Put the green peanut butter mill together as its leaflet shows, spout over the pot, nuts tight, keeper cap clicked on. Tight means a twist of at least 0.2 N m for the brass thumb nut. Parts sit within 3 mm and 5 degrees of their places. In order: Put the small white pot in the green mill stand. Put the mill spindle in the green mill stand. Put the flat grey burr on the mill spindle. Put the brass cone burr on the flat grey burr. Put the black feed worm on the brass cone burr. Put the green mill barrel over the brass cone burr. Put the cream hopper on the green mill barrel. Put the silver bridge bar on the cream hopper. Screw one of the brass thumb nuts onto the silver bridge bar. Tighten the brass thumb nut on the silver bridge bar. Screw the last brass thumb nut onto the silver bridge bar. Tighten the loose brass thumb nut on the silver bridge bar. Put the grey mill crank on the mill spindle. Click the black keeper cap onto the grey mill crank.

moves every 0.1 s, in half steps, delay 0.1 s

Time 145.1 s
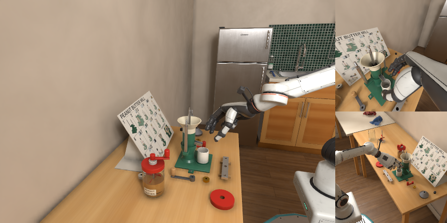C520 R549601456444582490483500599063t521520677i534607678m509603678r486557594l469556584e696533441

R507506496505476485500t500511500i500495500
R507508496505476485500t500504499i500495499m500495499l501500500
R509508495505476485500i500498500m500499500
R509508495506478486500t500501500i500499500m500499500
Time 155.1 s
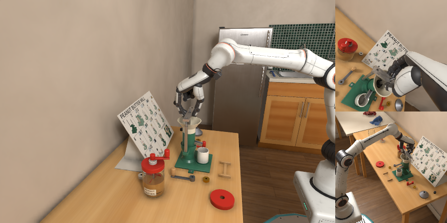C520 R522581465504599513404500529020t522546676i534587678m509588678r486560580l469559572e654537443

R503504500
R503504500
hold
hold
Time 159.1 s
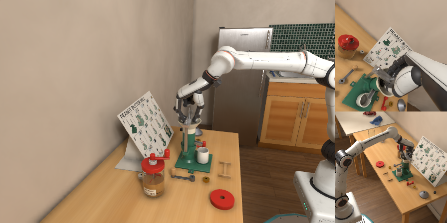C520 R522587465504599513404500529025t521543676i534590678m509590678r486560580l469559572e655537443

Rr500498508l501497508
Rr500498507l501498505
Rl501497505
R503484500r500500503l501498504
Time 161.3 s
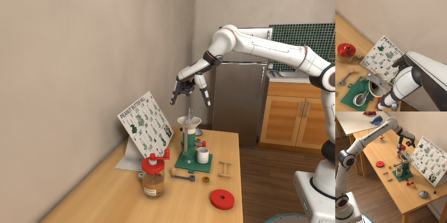C520 R522569465504599513404500529095t521486676i522645677m508562612r486557594l470555585e650538443

Rm500501495
Rt500505502i500498501
R510498491500502500500t500511502i500491502
R521500475499506501500t500511501i499485501
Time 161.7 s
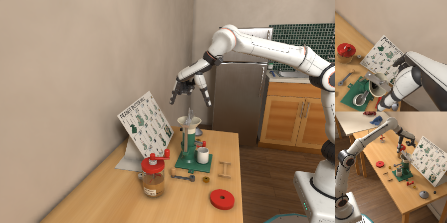C520 R523569465504599513404500529096t521486676i522646677m509562606r486557594l470555585e650538443

R528500463499508501500t500511500i500491500
R531500460499508501500i500495498
R536504459497508500500i500493499
R537504460497510500500t500503499i500489500
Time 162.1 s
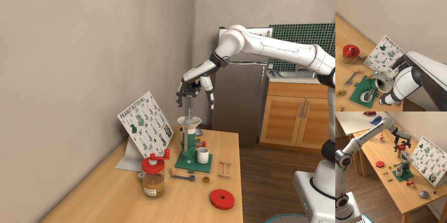C520 R528569456504599512406499535074t521501677i521631678m509562606r486557594l470555585e657536441

R537506460497512500500t500509500i500487500
R536508462497512500500t500512500i500488500
R535512465497514500500t500510500i500488500
R535518465497516500500t500510500i500488500
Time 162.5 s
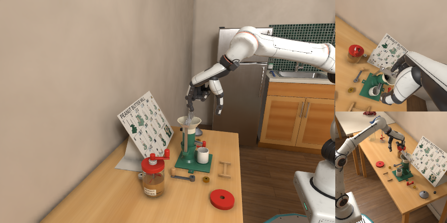C520 R536571447504600509410499543057t521510677i521615678m509562606r486557594l470555585e665534439

R531524466497516500500t500510500i500488500
R527530467497516500500t500510500i500489500
R524534470497516500500t500510500i500495500
R520540471497514500500t500510500i500496500
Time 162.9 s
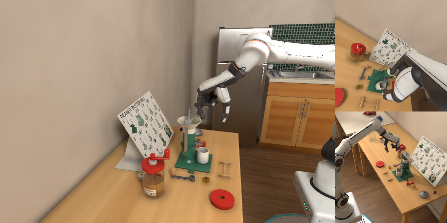C520 R542577440503600507416499554038t521522677i522601678m509562605r486557594l470555585e670533438

R514542474497514500500t500511500
R508544476497512500500t500505499i500491499m500500499r500500499l501500499
R506546480499510501500t500501500i500499500m500500501r499500500l501500500
R504550483499512501500t500502500i500498500m500500501
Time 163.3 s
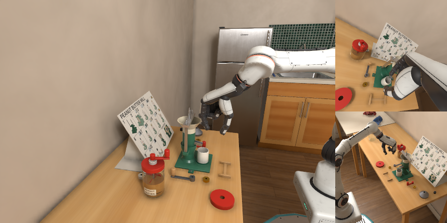C520 R544587434503600505422500562024t521533676i522596678m509562605r486557593l470555584e672533437

R499548484499510501500i499503500m500500501r500500501
R498550486497510500500t500502500
R496550490497510500500
R493550493499508501500
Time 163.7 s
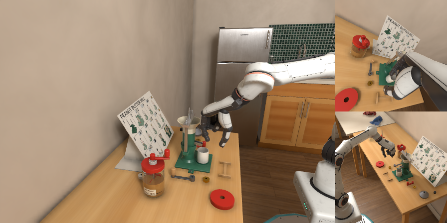C520 R543598430503600503427500569024t521534677i521598678m509562606r486557594l470555585e670533436

R492548494499508501500
R492548494499508501500
R492550497497508503500
R492548497498508504500
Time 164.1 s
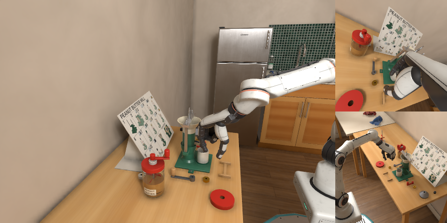C520 R541610428502600502432500573024t521534677i521598678m509562606r486557594l470555585e666534435

R490548498500508503500
R490548495499508501500
R492546497499508501500
R493538498499506501500
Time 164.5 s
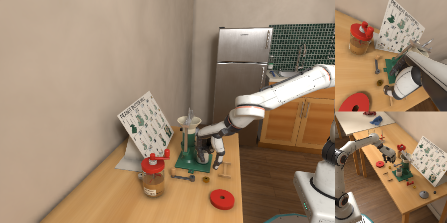C520 R539621427501600501437500577024t521534677i521598678m509562606r486557594l470555585e661535433

R496524498499504501500
hold
hold
hold
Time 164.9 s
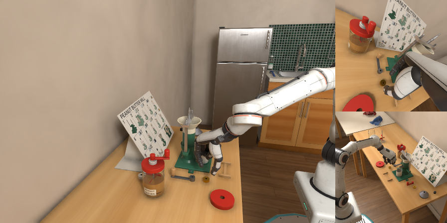C520 R537626427501600500439500579024t521534677i521598678m509562606r486557594l470555585e658536432

hold
R500512500
R500524500
R500536497
R501538499500498503500
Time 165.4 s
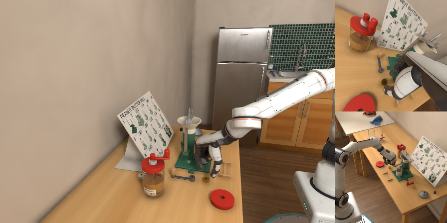C520 R537629427501600500439500579024t521534677i521598678m509562606r486557594l470555585e657536432

R503536500
R501524501
R501510501
hold
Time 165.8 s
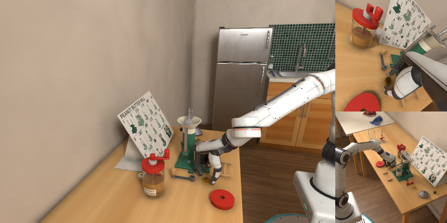C520 R537636426500600500438500578024t521534677i521598678m509562606r486557594l470555585e655537431

hold
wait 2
R501502501
R501504501
R501506501
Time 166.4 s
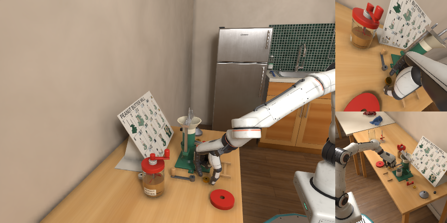C520 R537637426500600500438500578024t521534677i521598678m509562606r486557594l470555585e655537431

R503506500
R503506500
R503504503
R503498503
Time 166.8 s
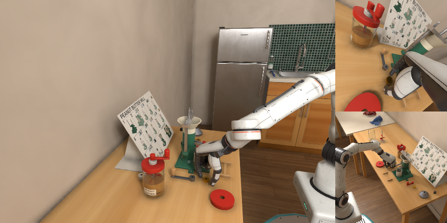C520 R537638426499600500438500578024t521534677i521598678m509562606r486557594l470555585e655537431

hold
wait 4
Rt500505500i500496500
hold
Rt500505500i500496500
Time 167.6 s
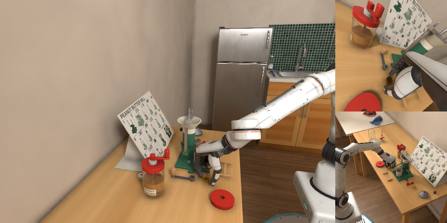C520 R537638426500600500438500578021t522536677i521597678m509562606r486557594l470555585e655537431

Rt500504500i500496500
Rt500504500i500496500
Rt500505500i500496500
Rt500504500i500495500
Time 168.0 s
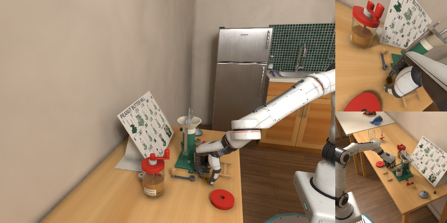C520 R537638426500600500438500578014t522541677i522592678m509562606r486557594l470555585e655537431

Rt500504500i500495500
Rt499501500i500495500
Rt500506498i501494498m500500499r500500499l500500499
Rt501514496i502488496m500500495r500500496l500500497
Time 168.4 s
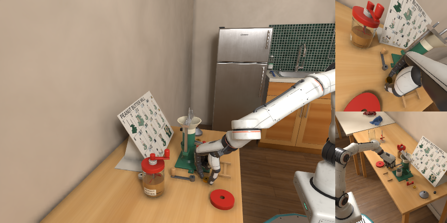C520 R537638426499600500438499578010t521543677i522589679m509562606r486557594l470555585e655537431

Rt502520494i503483494l501500496
Rm500500495r500500496l501501496
Ri502483495m500500495r500500496l501501496
Rr500500496l501501496
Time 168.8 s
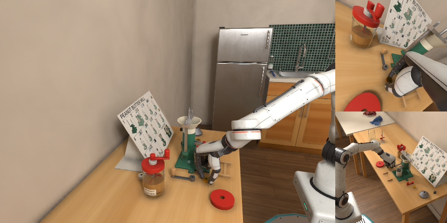C520 R537638426500600500438500578008t521545676i523588678m509562600r486557589l470556580e655537431

Rm500500496r500501496
Rm500500496r500501496l500501497
R501486501
R501466501m500500496r499501496l500501497
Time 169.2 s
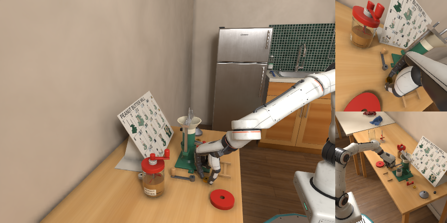C520 R537638426500600500438500578008t521545676i522588678m509562595r486558584l470557576e655537431

R500438503m500500496l500501497
R497414506500496500500
R494398508500492500500m500502498r500502498l500501499
R491390511499490499500
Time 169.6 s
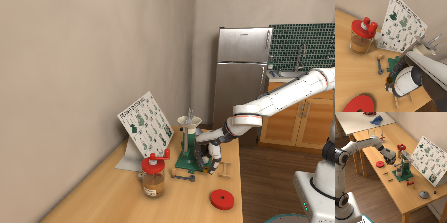C520 R536623427499600500436499577008t521545676i522588678m509562590r486558581l469559573e658536432

R491388514499490499500
R488390516501492499500m500500499r499502499
R485390519501492499500
R479394525500494500500
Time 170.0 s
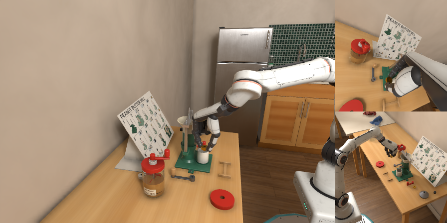C520 R534599430500600501431500573009t521545676i522588678m509564589r486561579l469559572e661535434

R475398534500498500500
R468404545500504500500
R461414555500502500500
R453424565499496501500
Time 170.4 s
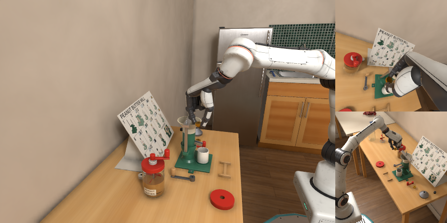C520 R527577438500600500431500572009t521545676i522588678m510564589r485561579l469559572e655537435

R455446560499486501500
R465478548499476501500
R482510528500476503500
R494530511500488503500
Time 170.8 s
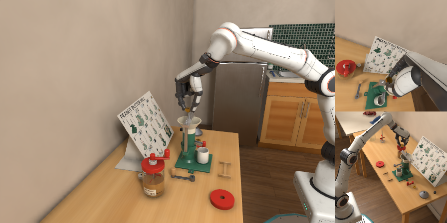C520 R519569449501600500422501563009t521545676i522588678m510564589r485561579l469559572e644542437

R501532501
R501516501501500501500
hold
R503498500
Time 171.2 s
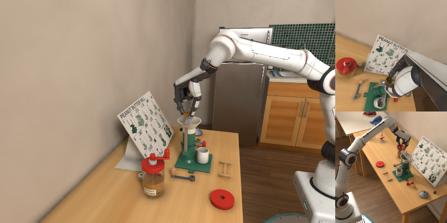C520 R518574450501600500420501560009t521545676i522588678m510564589r485561579l469559572e646540438

hold
hold
hold
R503504500
R501512499500500503500
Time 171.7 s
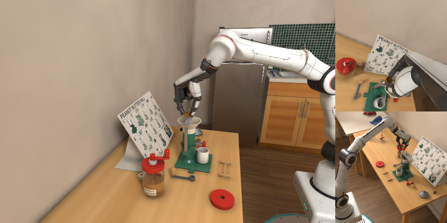C520 R518574450500600500420500560009t521545676i522588678m510564589r485561579l469559572e646540438

R501514499
R503510497
hold
hold
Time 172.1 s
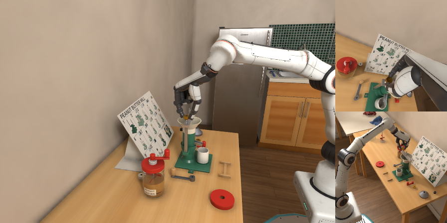C520 R518577449499600500420500560009t521545676i522588678m510564589r485561579l469559572e648539438

hold
R503500503
R501504501
R501506501
R503506500
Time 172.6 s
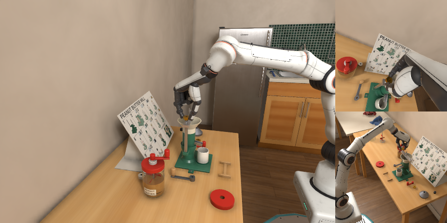C520 R518578449499600500420500560009t521545676i522588678m510564589r485561579l469559572e648539438

R504506502
R504506502
R504508502
R503506500
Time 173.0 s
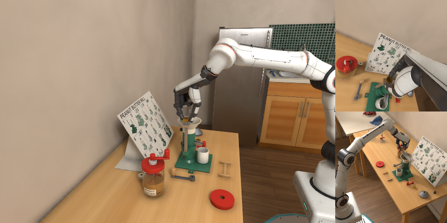C520 R518580449499600500420500560009t521545676i522588678m510564589r485561579l469559572e649539438

R503506500t503518495
R503506500
R503504500
R503498500
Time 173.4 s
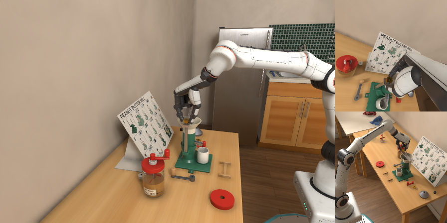C520 R518582449499600500420499560009t521545676i522588678m510564589r485561579l469559572e649539438

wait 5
Rt502513497i502488496
Rt501504499i501496499
R504498499t500499500i500501500
R507498496t500499500i500501500
R510500493t500498500i499501500
R513500493t500497500i500501500
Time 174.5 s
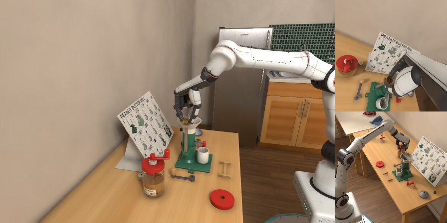C520 R518581449499600500420499560011t521544676i522591678m510564589r485561579l469559572e649539438

R514498492499500499500t500493500i500503499m500500503r500499502l500499502
R517498492t500490500i501506499m500499507r500498506l501497504
R520500501i501504498m500499508r501495507l501497507
R524500508t500495500m499500509r500498508l501499504
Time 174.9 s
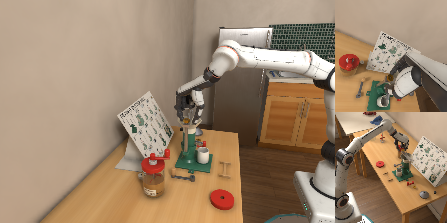C520 R520582447500600500420500560023t521538676i521602679m509563592r485560582l469558574e652538438

R525498510i500497499m499500508r500500505l501500502
R527498505i500494499m500499507r500501505l501500502
R527498497i500492499r500500503l500500502
R527496488i501490499m500500502r500500503l500500502
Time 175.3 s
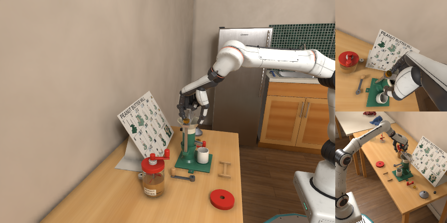C520 R525582448500600500420500560031t521533676i521608678m509562603r486558590l470556579e656536439

R523496481i501489499m500500501r500500502l500500502
R517498477i502487499l501500502
R507498472i503488499l501500502
R500498473i502495500l501500502
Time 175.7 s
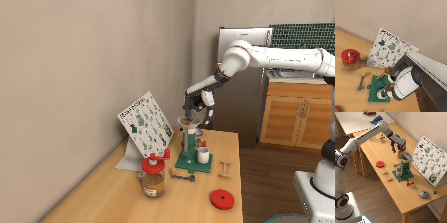C520 R529582446500600500421500561026t521533676i520600677m509562605r486558593l469556582e661535438

R494498476i501499501l500499502
R491498481i499504501
R486498488i499505501
R482498495i499504500
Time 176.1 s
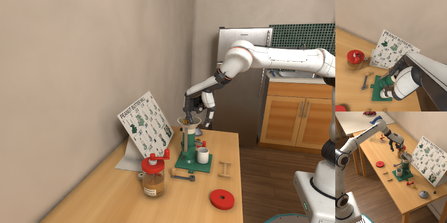C520 R528582440500600500420500560025t521533676i522596678m509562605r486558594l470555585e659535437

R477498502i499505501
R477500508i499505501
R481498515i499507501
R485498522i499508501
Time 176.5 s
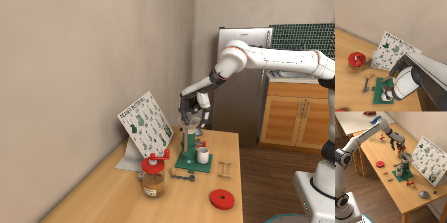C520 R523582439500600500420500560025t521533676i522596678m509562605r486558594l469555585e654537436

R488498528
R495498529i498508501
R504498531
R510498529i498502500
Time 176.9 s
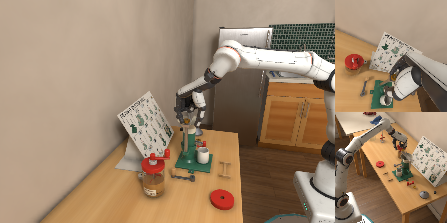C520 R520582443500600500420501560028t521533676i522604679m509562605r486558594l469555585e651538437

R516496520i499498499
R521498514i499497499
R524498508i500496499
R525498504i500495499
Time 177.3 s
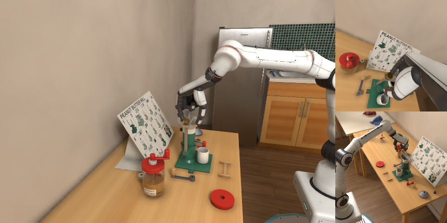C520 R522582448500600500420500560030t521533676i520607678m509562605r486558594l469555585e654537438

R527498497i501493499
R525498488i501492499
R521498481i502491499
R517498477i502490499
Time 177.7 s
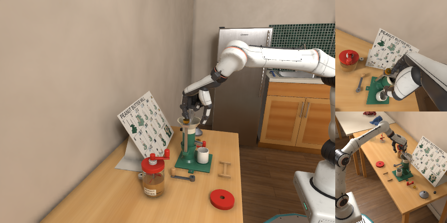C520 R527582448500600500420500560030t521532676i519607678m509562605r486558594l469555585e659535439

R511498471i502489499
R503498470
R491498473i501497500
R488498481i500502501
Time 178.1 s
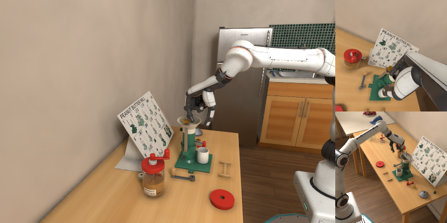C520 R529582443500600500421500561025t521532676i521597677m509562605r486558594l469555585e661535438

R485498487i500504501
R482500492i500504501
R479500501i500505501
R477500508
